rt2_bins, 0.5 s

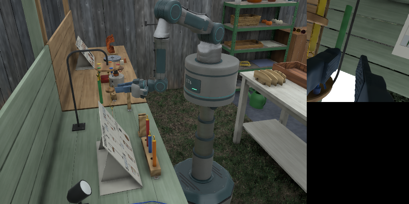R 636 -88 1094, 75 -63 -17, 64 77 0, 28. Base. Camera 1190 1118 1676, -49 -75 -45, -83 56 -2

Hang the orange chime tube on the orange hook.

0 110 221 127 151 154 122 174 128 128 128
